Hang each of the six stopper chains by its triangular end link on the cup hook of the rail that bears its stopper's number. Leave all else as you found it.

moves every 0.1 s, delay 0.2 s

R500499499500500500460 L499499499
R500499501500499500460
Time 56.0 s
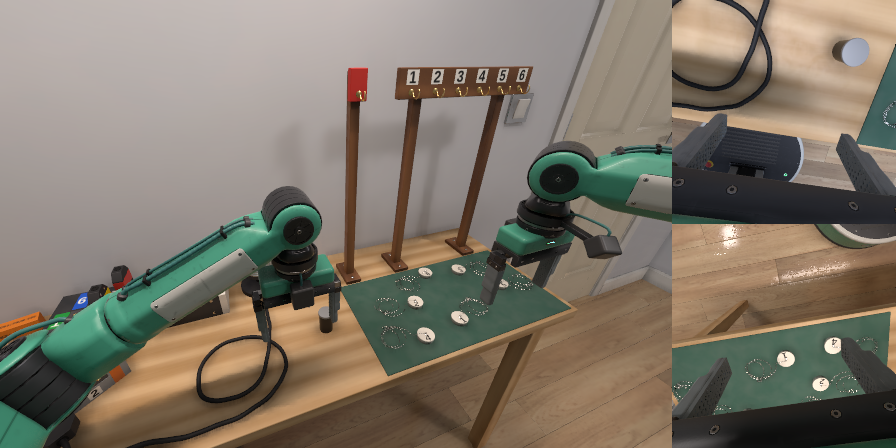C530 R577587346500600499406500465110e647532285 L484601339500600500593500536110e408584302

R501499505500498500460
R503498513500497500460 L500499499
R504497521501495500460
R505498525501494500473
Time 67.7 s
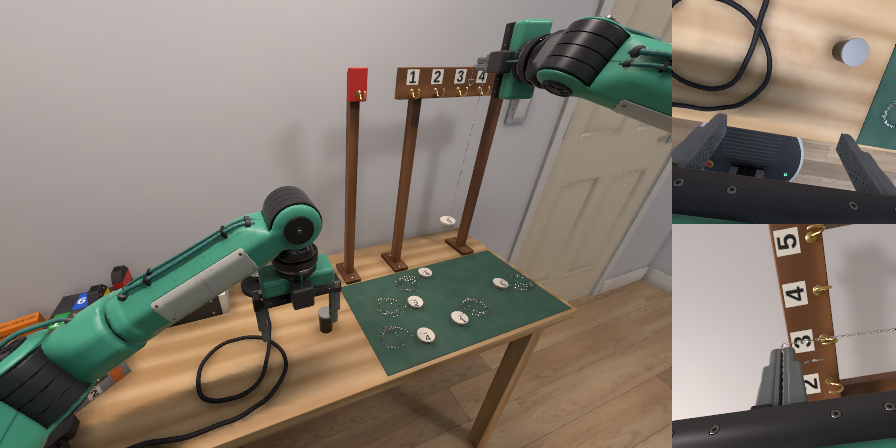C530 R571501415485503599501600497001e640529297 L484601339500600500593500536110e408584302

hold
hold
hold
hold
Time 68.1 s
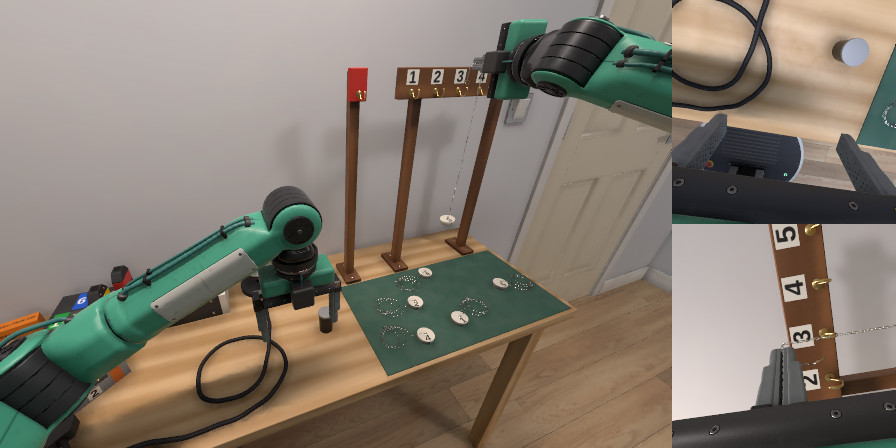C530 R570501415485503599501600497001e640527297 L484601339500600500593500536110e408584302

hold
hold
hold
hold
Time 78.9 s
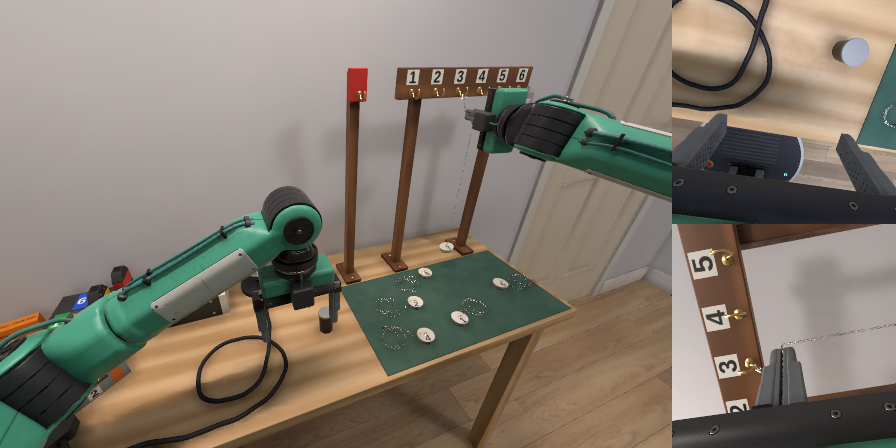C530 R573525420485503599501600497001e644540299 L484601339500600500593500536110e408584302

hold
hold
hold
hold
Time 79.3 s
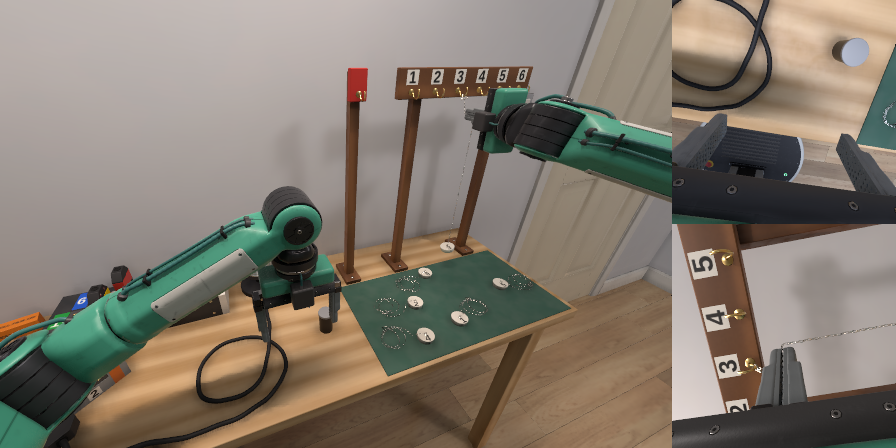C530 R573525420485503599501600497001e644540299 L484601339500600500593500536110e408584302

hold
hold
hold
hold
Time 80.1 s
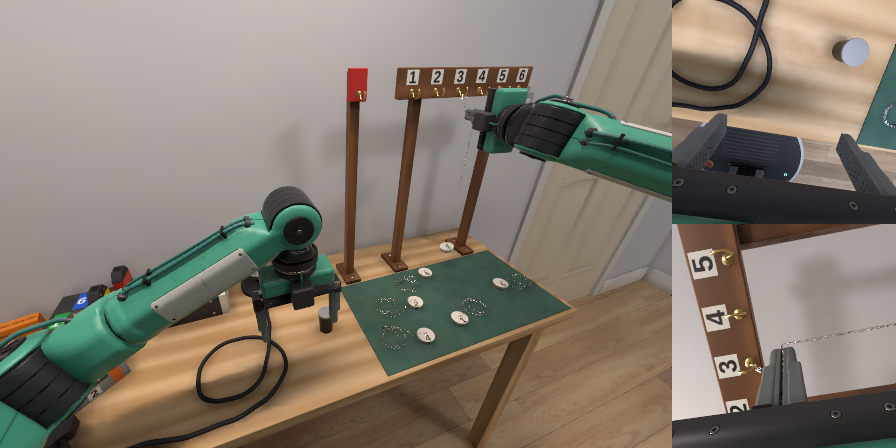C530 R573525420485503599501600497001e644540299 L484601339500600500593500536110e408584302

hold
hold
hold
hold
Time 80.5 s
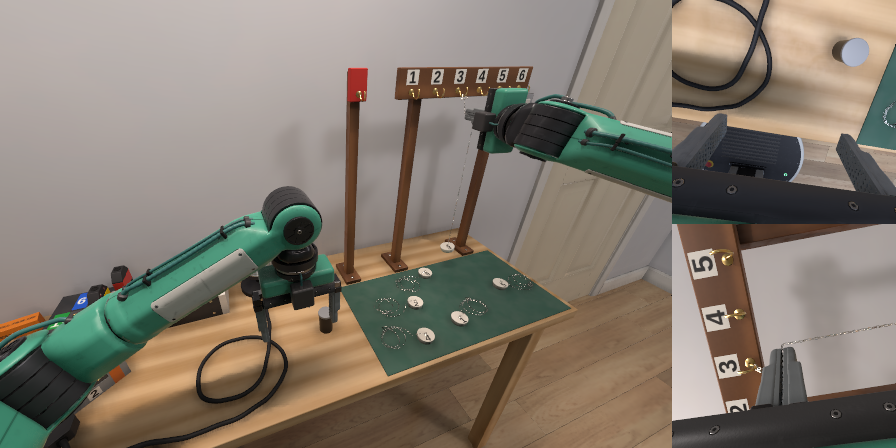C530 R573525420485503599501600497001e644540299 L484601339500600500593500536110e408584302

hold
hold
hold
hold
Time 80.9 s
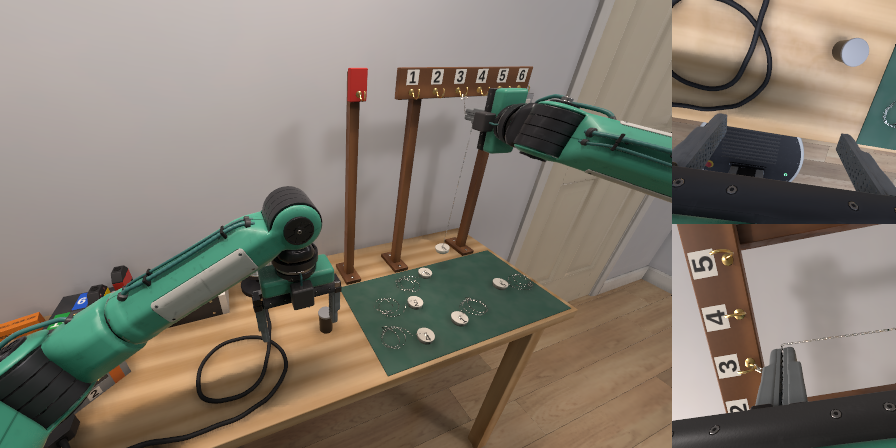C530 R573525420485503599501600497001e644540299 L484601339500600500593500536110e408584302

hold
hold
hold
hold
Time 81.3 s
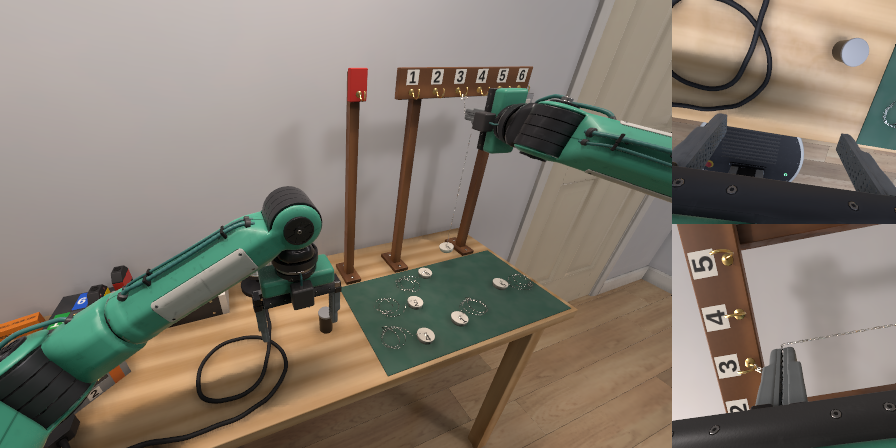C530 R573525420485503599501600497001e644540299 L484601339500600500593500536110e408584302

hold
hold
hold
hold
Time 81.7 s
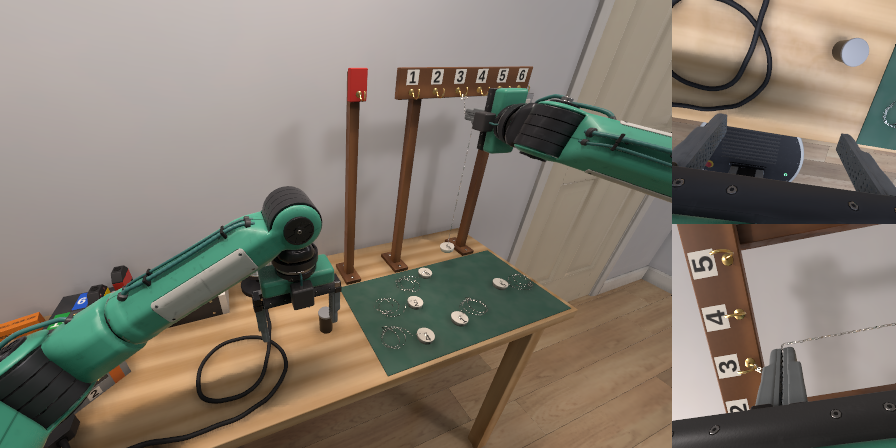C530 R573525420485503599501600497001e644540299 L484601339500600500593500536110e408584302

hold
hold
hold
hold
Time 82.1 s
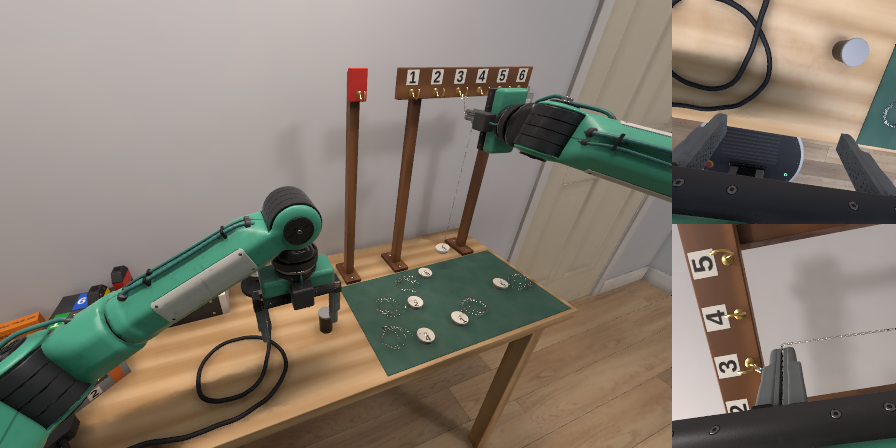C530 R573525420485503599501600497001e644540299 L484601339500600500593500536110e408584302

hold
hold
hold
hold
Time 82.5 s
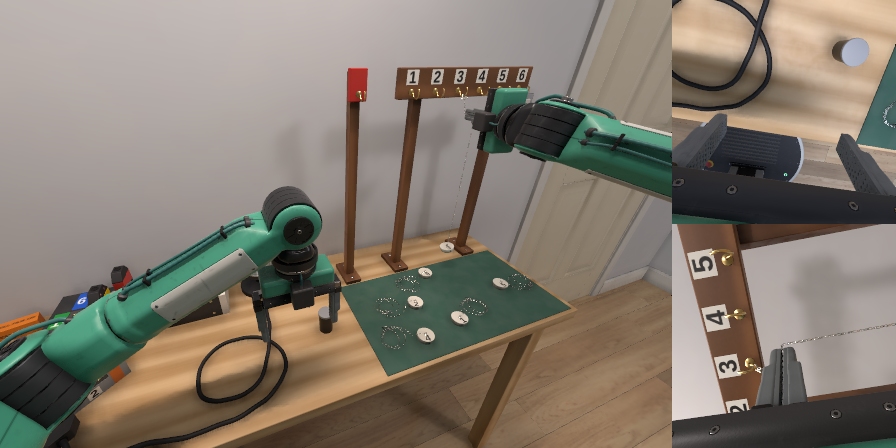C530 R573525420485503599501600497001e644540299 L484601339500600500593500536110e408584302

hold
hold
hold
hold
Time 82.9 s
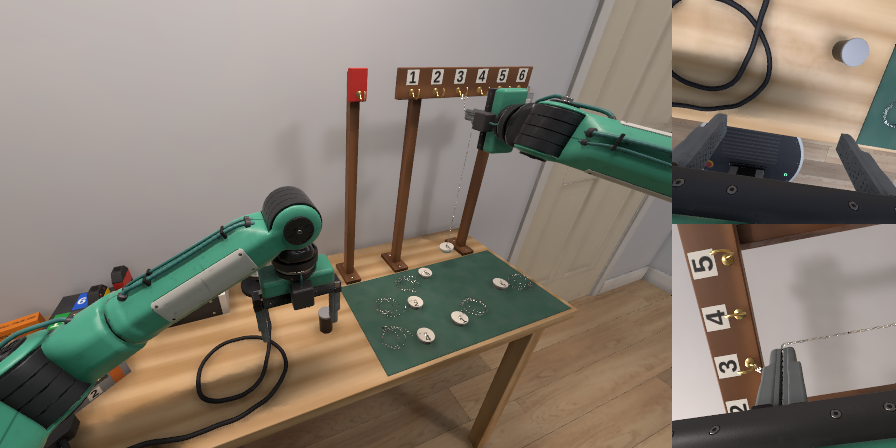C530 R573525420485503599501600497001e644540299 L484601339500600500593500536110e408584302

hold
hold
R498498498500500500523
R497499498
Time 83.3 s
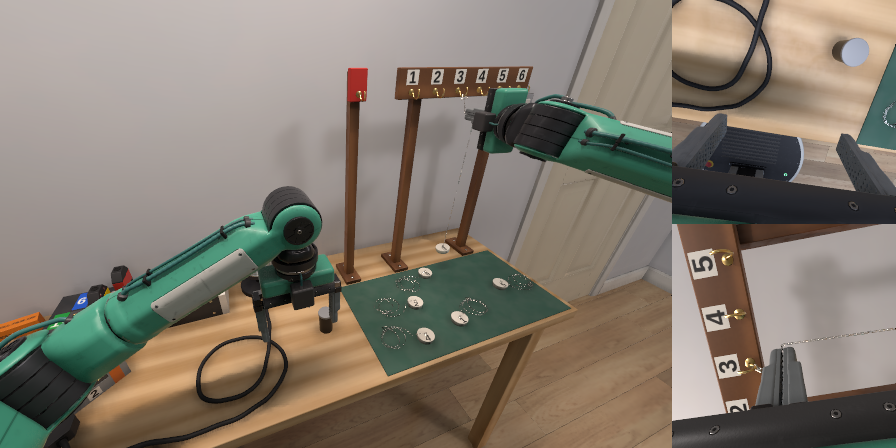C530 R573525420485503599501600497001e644540299 L484601339500600500593500536110e408584302

R498499495
R501499492
R503501487
R502507484
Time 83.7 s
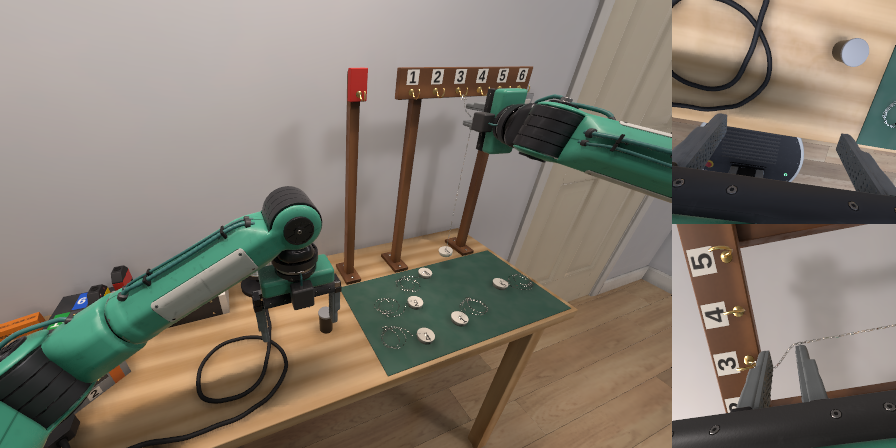C530 R573525419485504599501600497024e644540298 L484601339500600500593500536110e408584302

R497518484497500502500
R492529487492500505500
R488541489483502510500e499501503
R486551489474504515526e494489507
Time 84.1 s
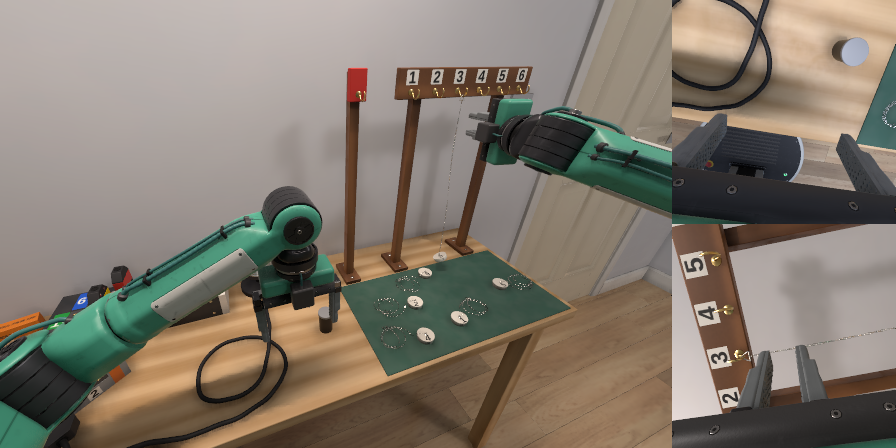C530 R573530414485505599500600495024e646547296 L484601339500600500593500536110e408584302

R484559489465507517500e488473511
R483563490460510517500e482462516
R482565491458514516500e474456523
R483565492457516514500e466458530
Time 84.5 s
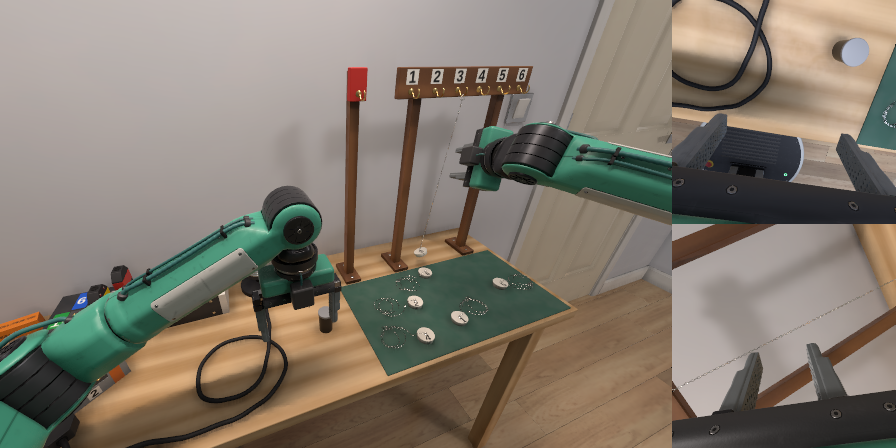C530 R567554409487543589476586455050e644543298 L484600339500600500593500536110e408584302

R482565493457519511500e457463538
R481565495459521508500e450473545
R480566496461523505500e445486550
R480567496464524503500
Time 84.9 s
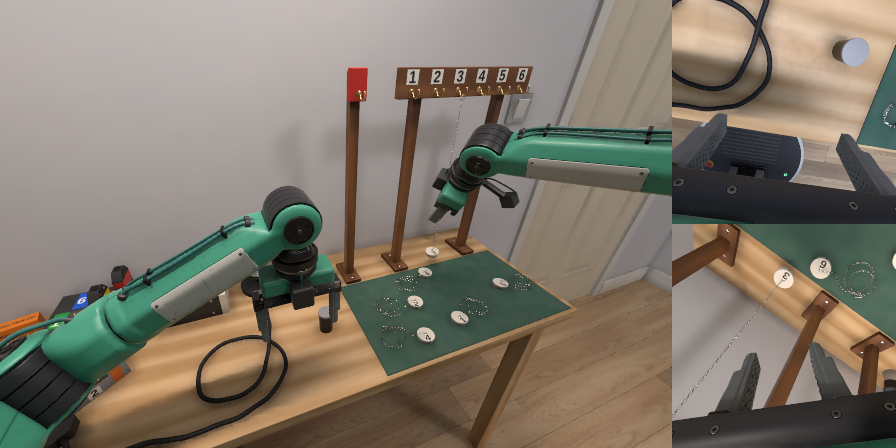C530 R560582407494586551447540425050e631526310 L484600339500600500593500536110e408584302

R481570496471524502500
R483569496480522501500
R487556496489517500500
R491538497496511500500
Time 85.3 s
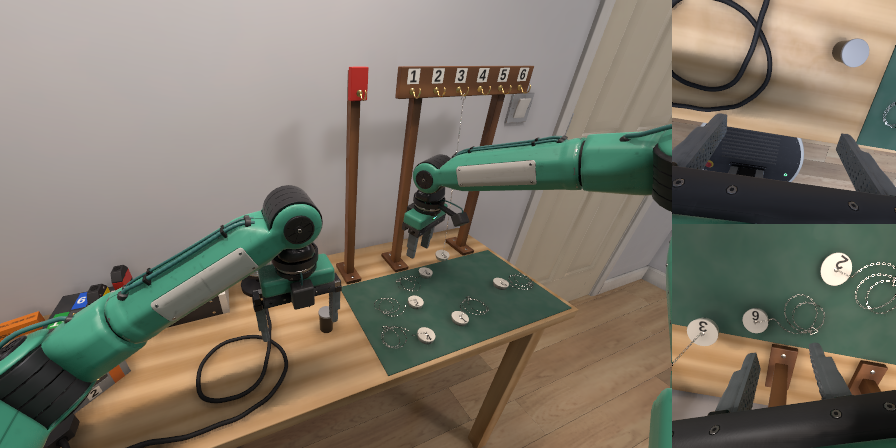C530 R552611405500600506422504438050e609525330 L484600339500600500593500536110e408584302

R495518498
R498506498
hold
hold
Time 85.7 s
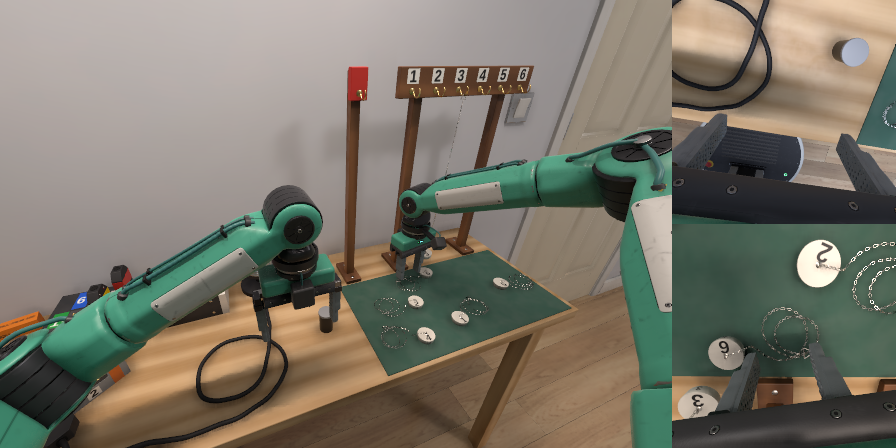C530 R549626405501600500414500449050e600531338 L484600339500600500593500536110e408584302

hold
hold
hold
R500498500
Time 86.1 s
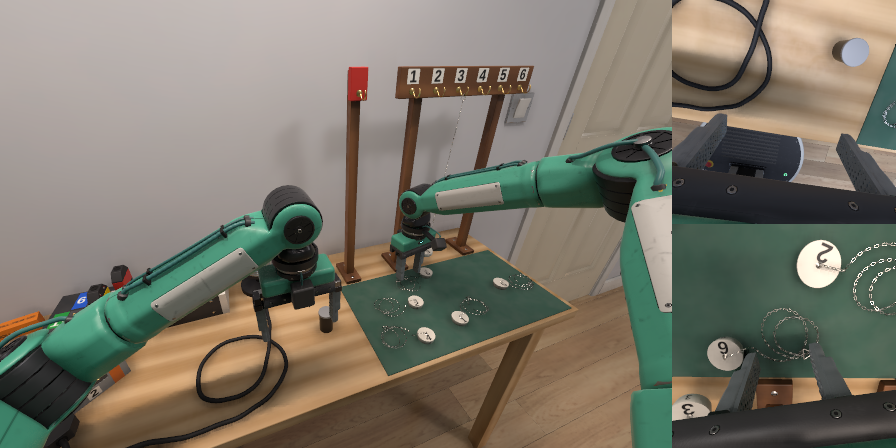C530 R549626405501600500414500449050e600531338 L484600339500600500593500536110e408584302

hold
hold
hold
hold
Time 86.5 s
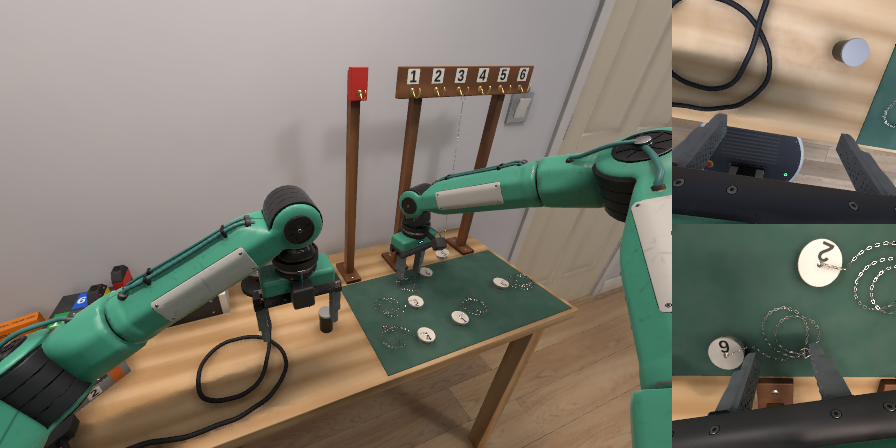C530 R549626405501600500414500449050e600531338 L484600339500600500593500536110e408584302

hold
hold
hold
hold
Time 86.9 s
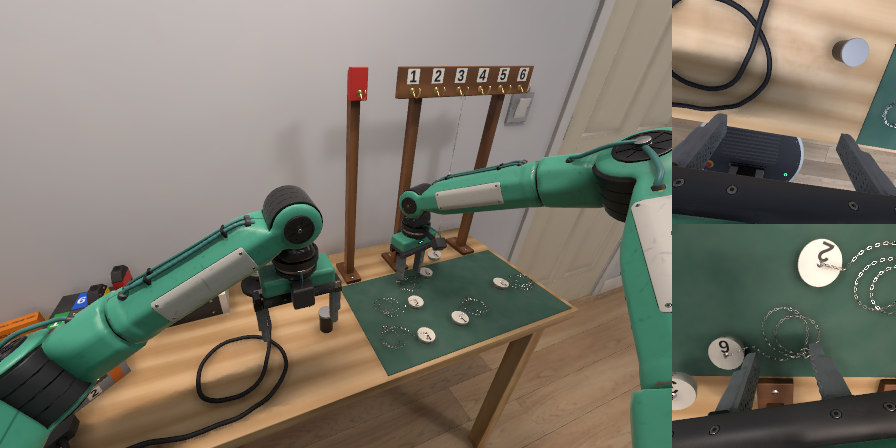C530 R549626405501600500414500449050e600531338 L484600339500600500593500536110e408584302

hold
hold
hold
R499499498500500500462
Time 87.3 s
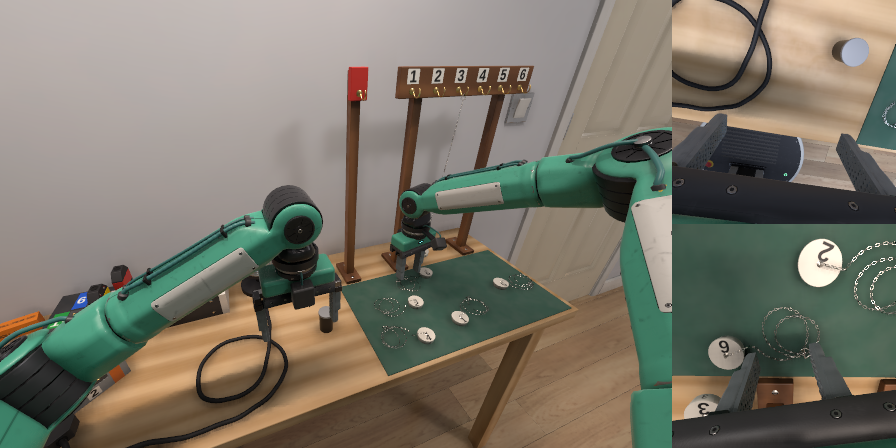C530 R549626405501600500414500449050e600531338 L484600339500600500593500536110e408584302

R500499498500501500500
R502500497500502500500
R503501497
R503502497500501500500
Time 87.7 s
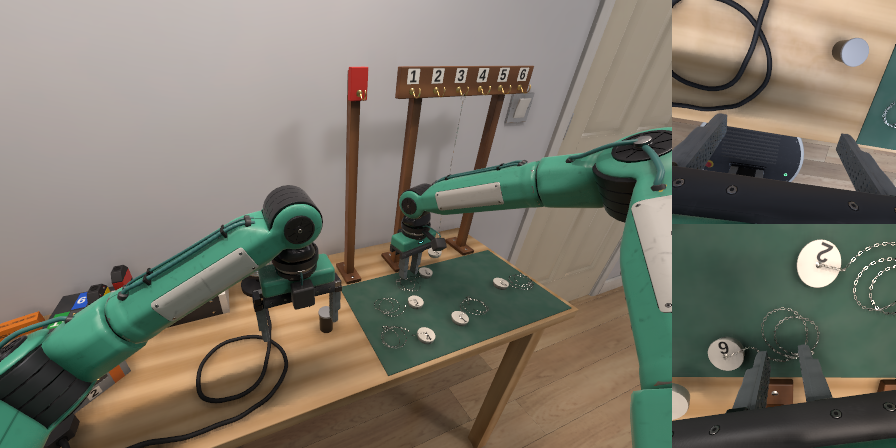C530 R549626405500600500414500450018e600531338 L484600339500600500593500536110e408584302

R503502497500502500500
R503502496
R503501496501502500500
R503501496501502500500
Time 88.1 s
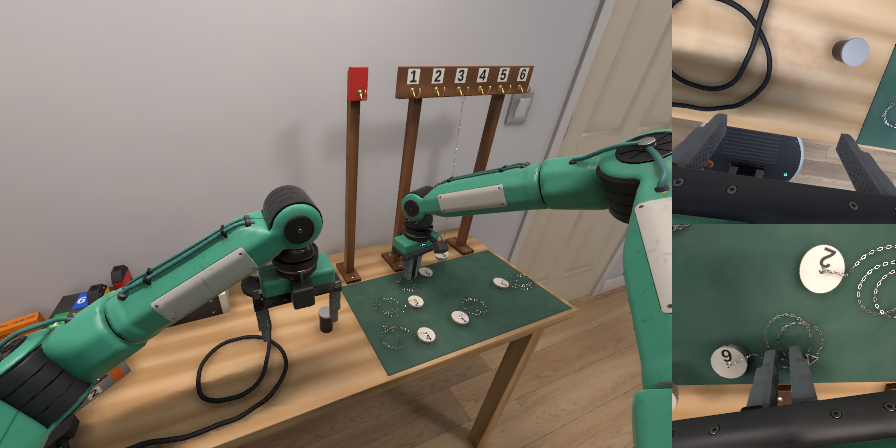C530 R551627404500600500412500452012e601531337 L484600339500600500593500536110e408584302

R502501496500502500500
R502502497500502500500
R501502497
R501503498
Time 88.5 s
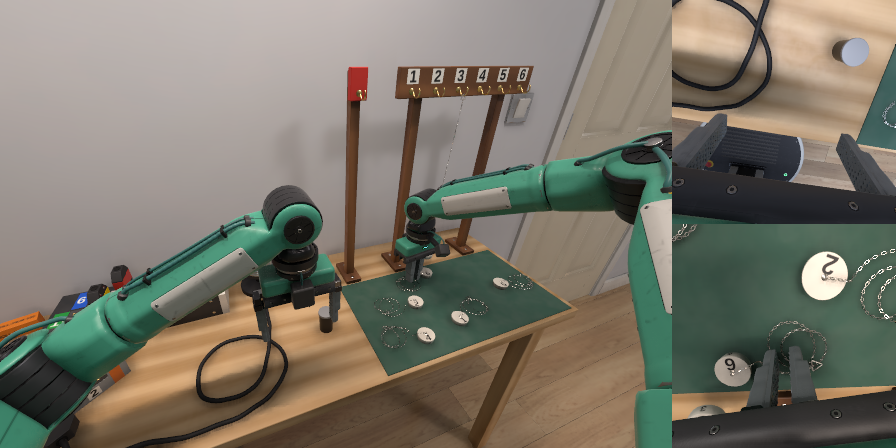C530 R552628403500600500411500454012e603531337 L484600339500600500593500536110e408584302

R500503499
R500504499
R499503499
R499503499
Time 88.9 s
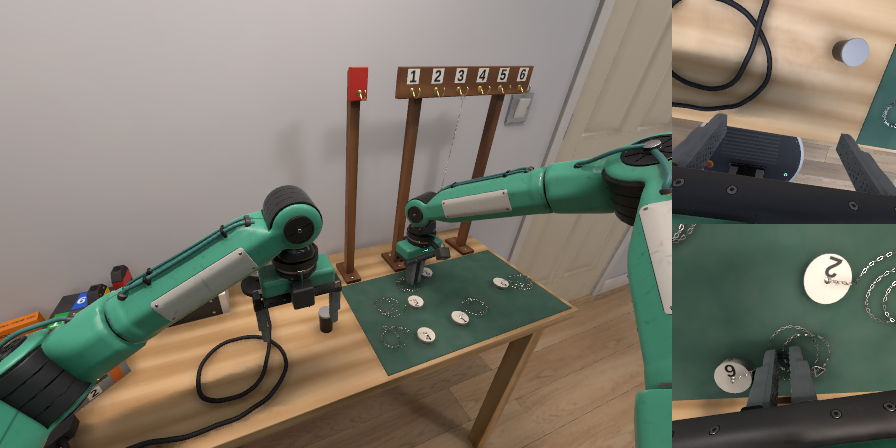C530 R552630402500600500411500455012e603532337 L484600339500600500593500536110e408584302

R500499499
hold
hold
hold
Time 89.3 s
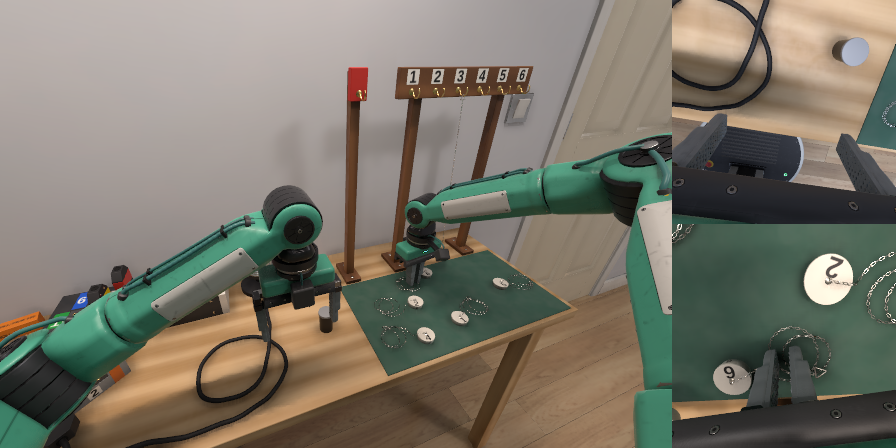C530 R552631403500600500411501455012e603532337 L484600339500600500593500536110e408584302

R499499499
hold
hold
R500499500500500501522
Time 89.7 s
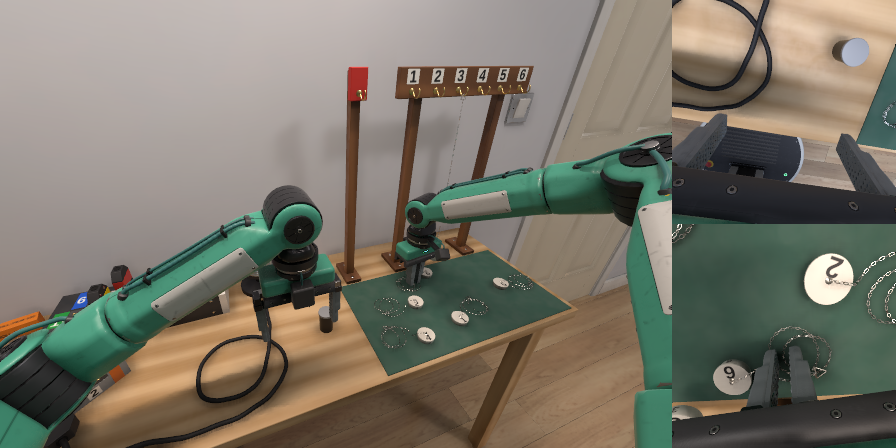C530 R552631402500600500411500455012e603532337 L484600339500600500593500536110e408584302

R501499501
R503499501
R503499501
R502496500
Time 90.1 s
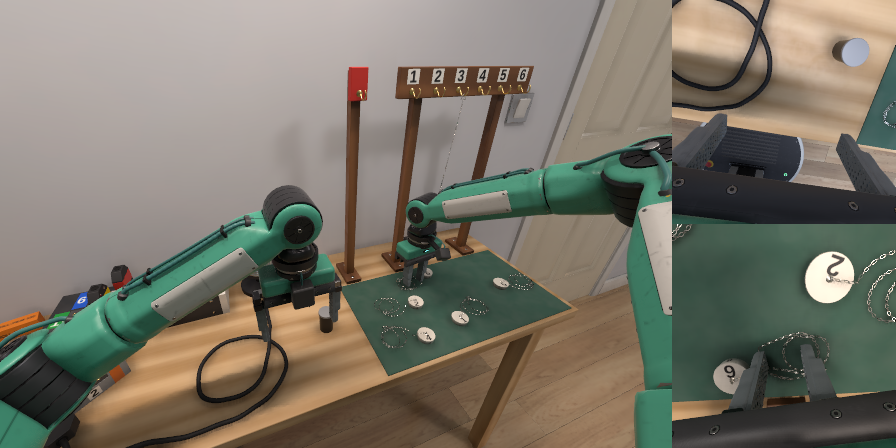C530 R553631403500600500411500455034e603533337 L484600339500600500593500536110e408584302

R501493499
R497493498500500500500
R495496497
R496498497
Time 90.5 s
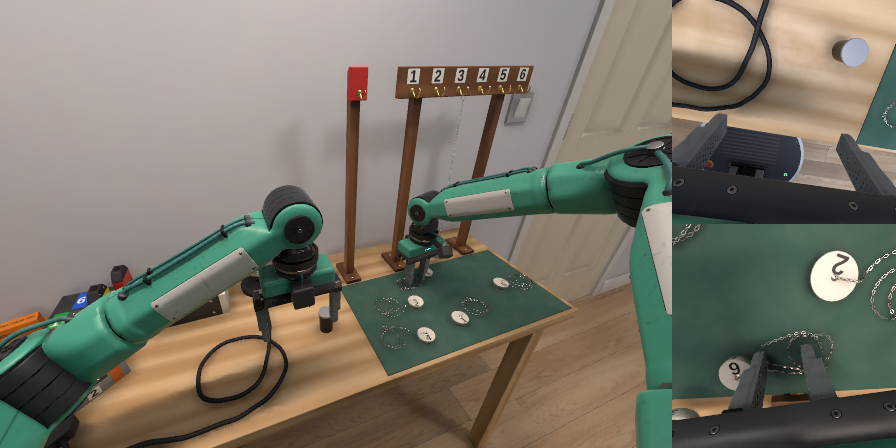C530 R554629403499600500411500455034e604532336 L484600339500600500593500536110e408584302

hold
hold
R499499499500500500478
hold
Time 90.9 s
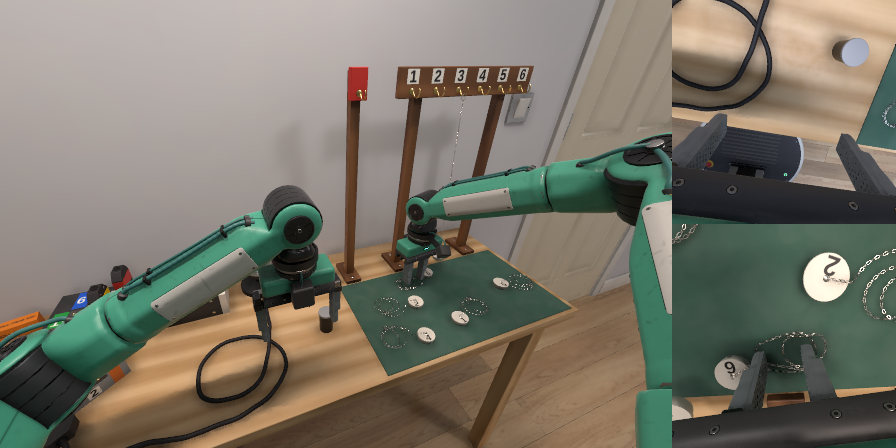C530 R552629402499600500411499455034e604532336 L484600339500600500593500536110e408584302

hold
hold
R500499498
R500504498
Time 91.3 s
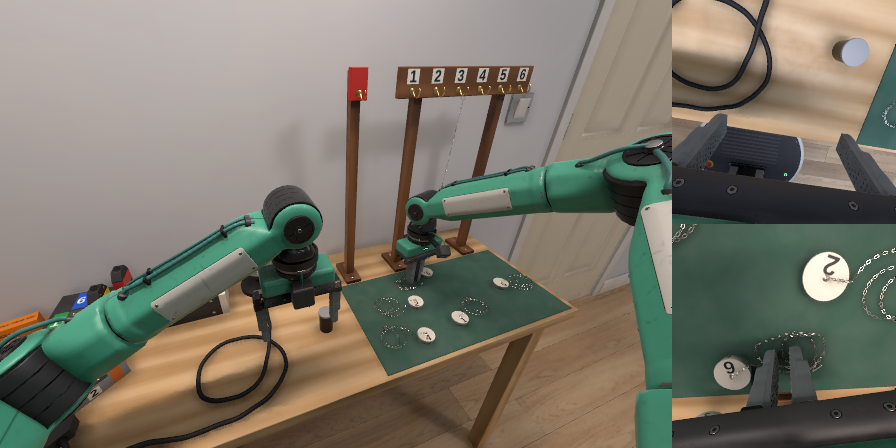C530 R552629403499600500411499455012e603532336 L484600339500600500593500536110e408584302

R500508499
R500507499
hold
hold
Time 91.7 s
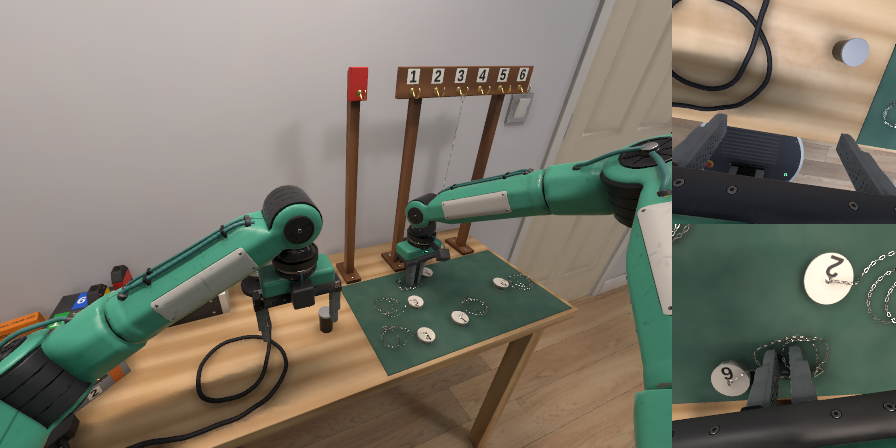C530 R552631402499600500411499455012e603533337 L484600339500600500593500536110e408584302

R499500499500500500497
hold
R499500499500500500497
hold
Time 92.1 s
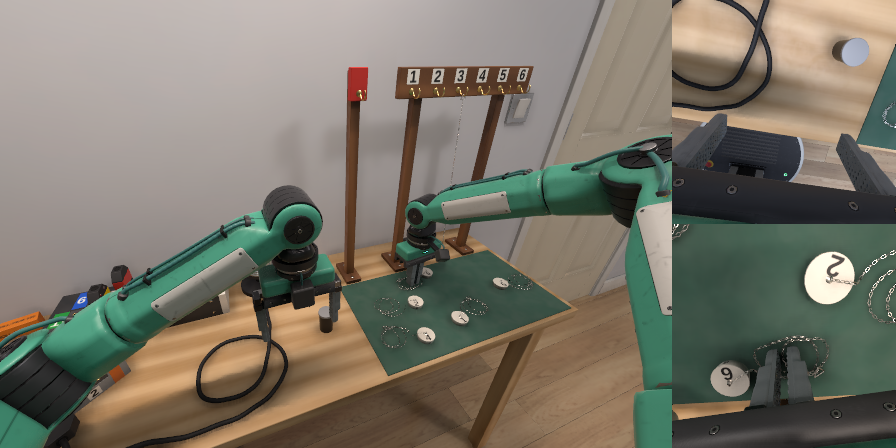C530 R552631403500600500411500455008e603533337 L484600339500600500593500536110e408584302

hold
hold
hold
hold
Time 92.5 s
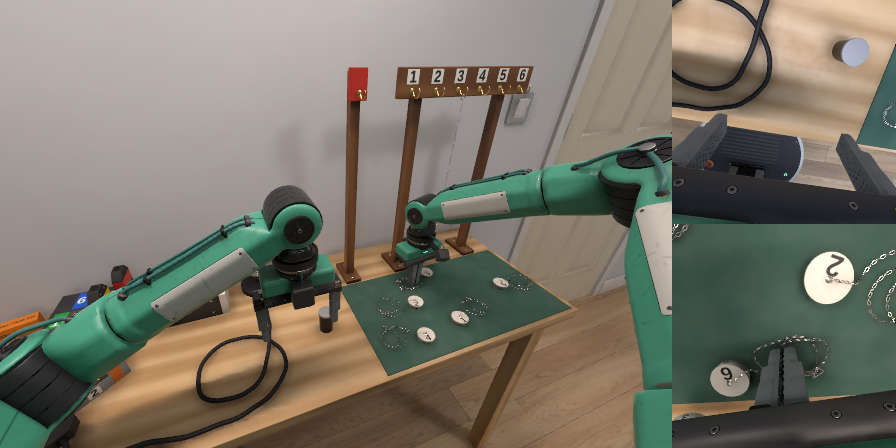C530 R552631403500600500411500455003e603533337 L484600339500600500593500536110e408584302

R492491500
R484478501
R486459499500497500500
R494446496501492500500
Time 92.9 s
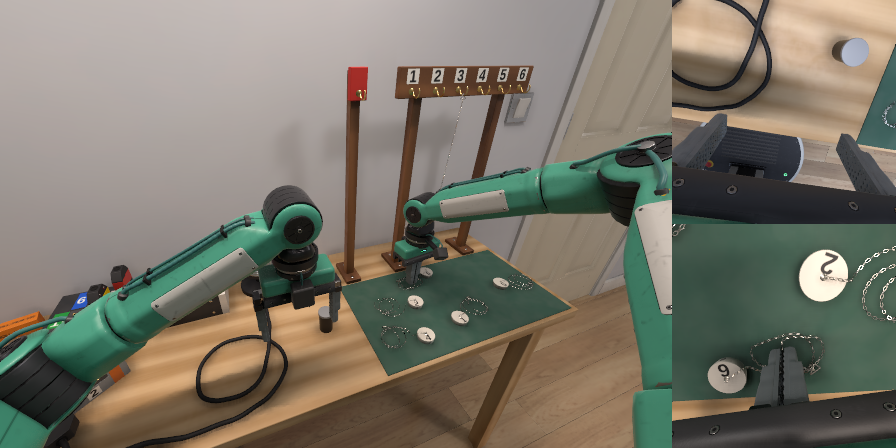C530 R550629403500600500411499455003e602533337 L484600339500600500593500536110e408584302

R505438496506481500500
R512435498511471500500
R519433502518464498500
R523434506525461495500
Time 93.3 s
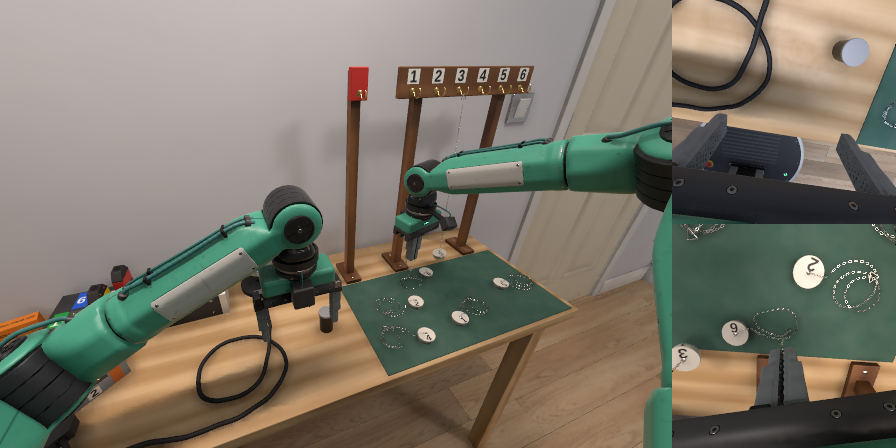C530 R549607402499600505421502438003e605525332 L484600339500600500593500536110e409584302

R525434509530461491500
R524434511533462488500
R520434510534466485500
R516434509534472484500e530518473
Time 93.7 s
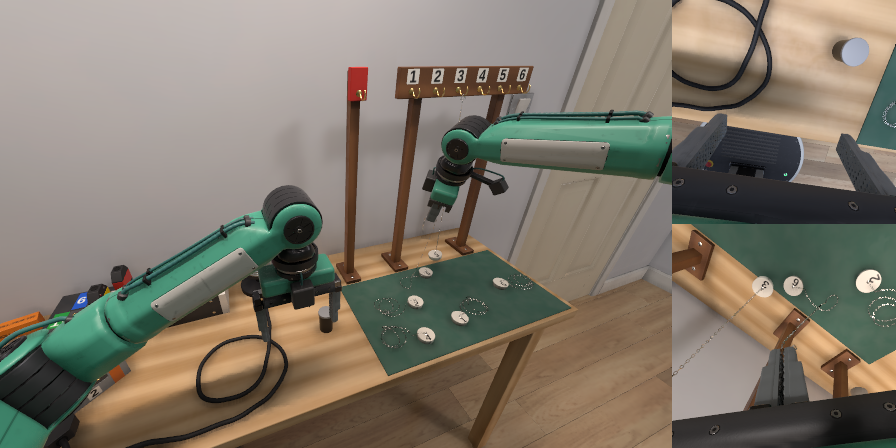C530 R559579406494591540467536413003e622521317 L484600339500600500593500536110e408584302

R511433507534483488500e524520479
R510434507533492494500
R518433510533497500500
R528433514532499503500
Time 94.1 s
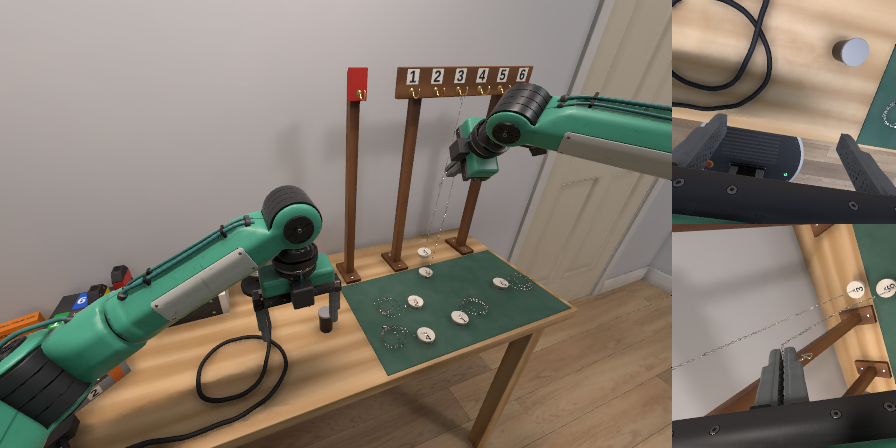C530 R565552410489563577505578437003e636529304 L484600339500600500593500536110e408584302

R536434517530500504500
R539434518528501504500
R539437518522501503500
R539443517515500502500e500500500
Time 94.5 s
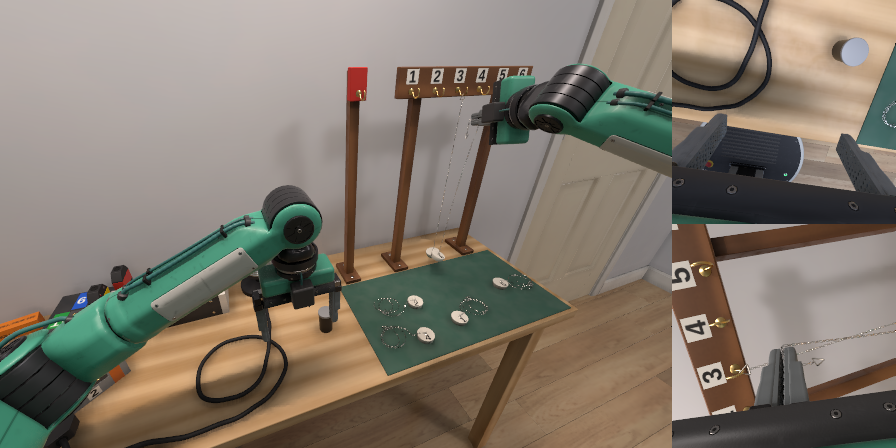C530 R575528415486528595504596472003e643539298 L484600339500600500593500536110e408584302

R540456516509500501500e499498501
R541472515e499498501
R541486515
R540495514
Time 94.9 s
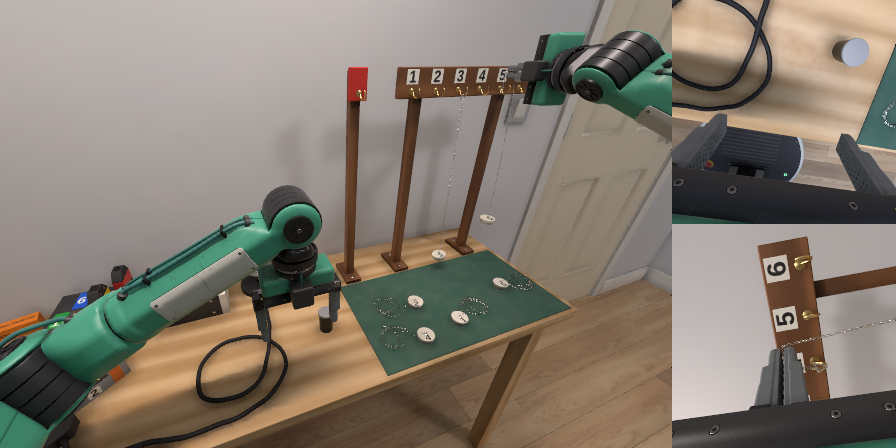C530 R594504424486504599501600496003e644540297 L484600339500600500593500536110e408584302

R537499513
R532498511
R520498506
R508498502
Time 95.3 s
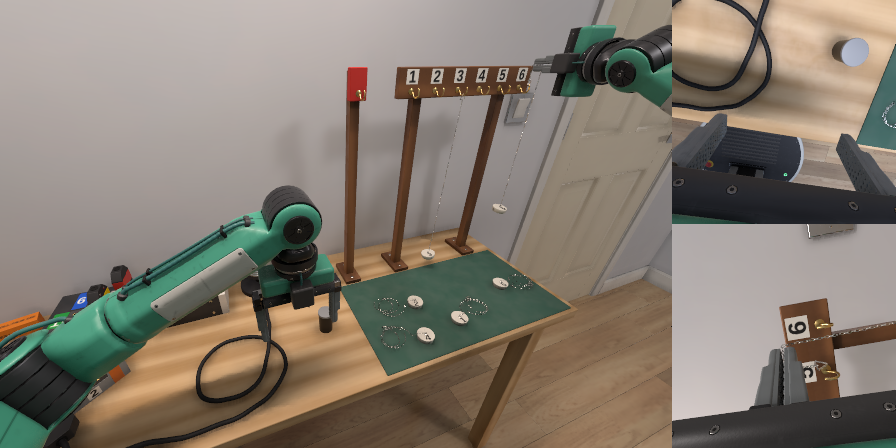C530 R611502431486504599501600496003e644540297 L484600339500600500593500536110e408584302

hold
hold
hold
hold
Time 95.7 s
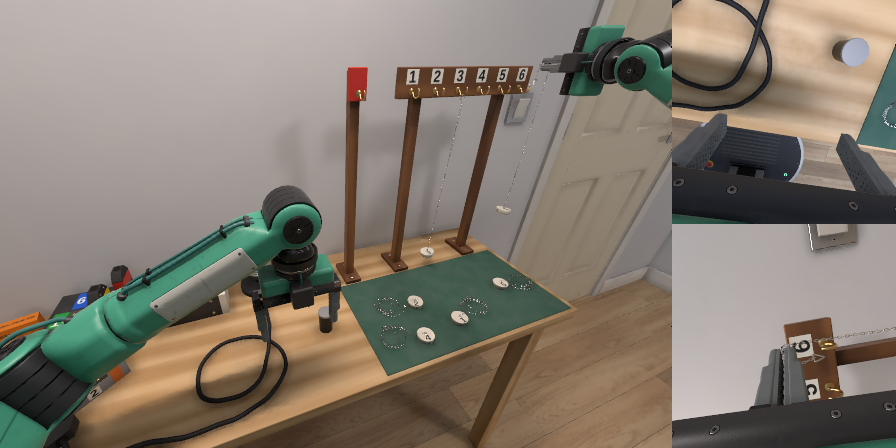C530 R614502432486504599500600496003e644540297 L484600339500600500593500536110e408584302

hold
R499499497
hold
R499499498
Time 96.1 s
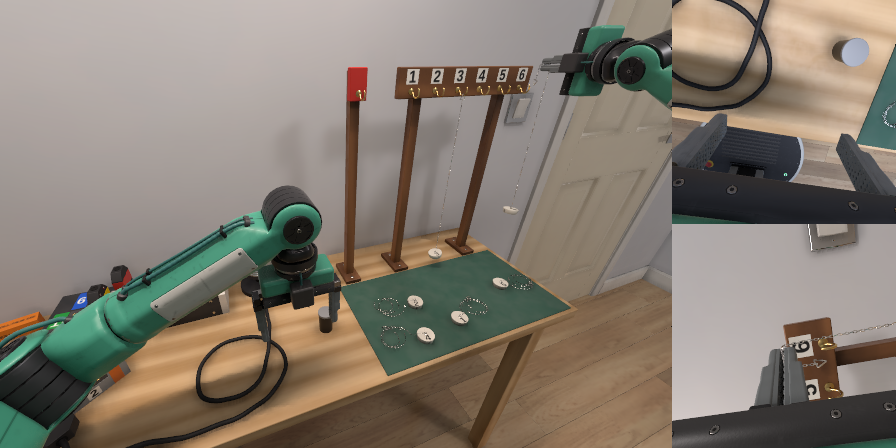C530 R614502432486504599501600496003e644540297 L484600339500600500593500536110e408584302

hold
hold
hold
R499498498
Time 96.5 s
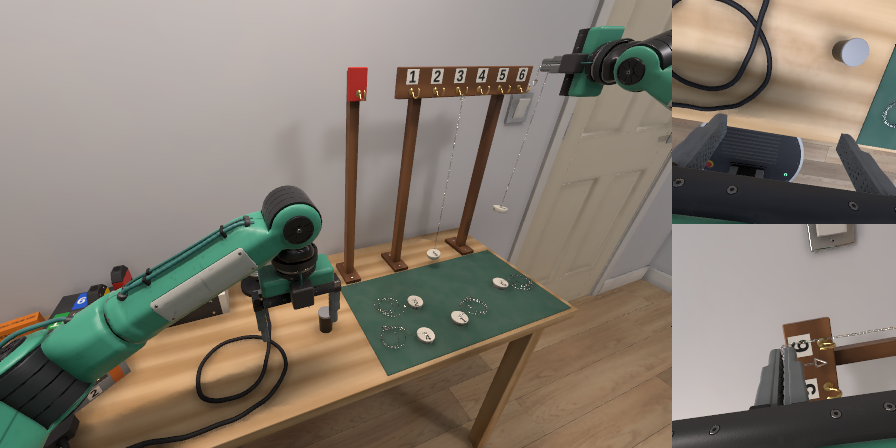C530 R614502432486504599501600496003e644540297 L484600339500600500593500536110e408584302

hold
hold
hold
hold
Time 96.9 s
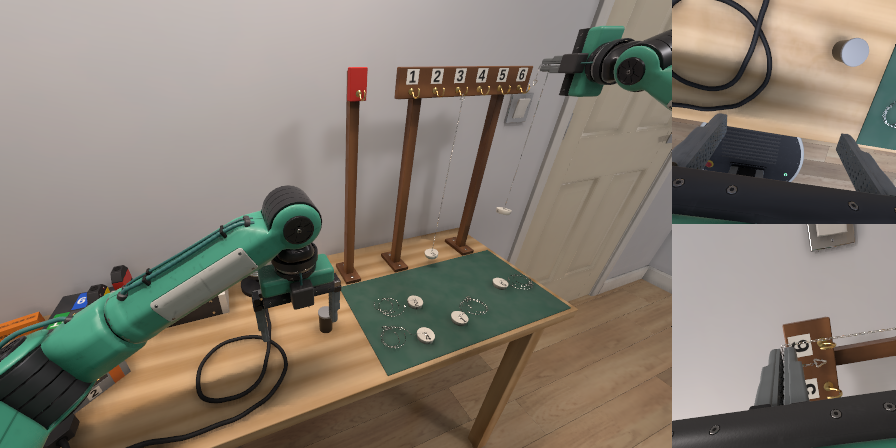C530 R614502432486504599500600496003e644540297 L484600339500600500593500536110e408584302

hold
hold
hold
hold
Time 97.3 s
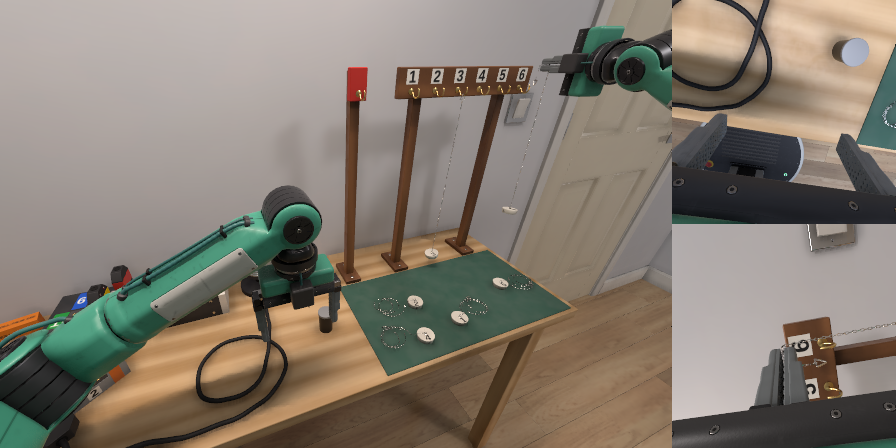C530 R614502432486504599500600496003e644540297 L484600339500600500593500536110e408584302

hold
R499498499
R497497503
R494495508
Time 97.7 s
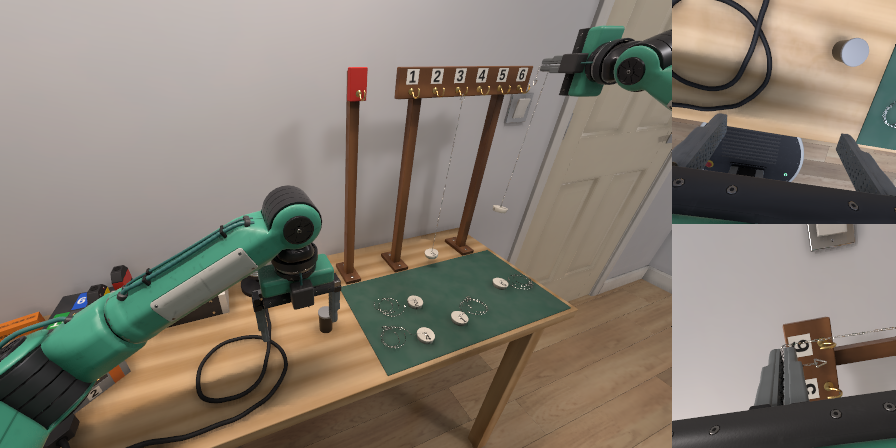C530 R614502432486504599500600496003e644540297 L484600339500600500593500536110e408584302

R491493515
R490491519
R490494520
R491497518
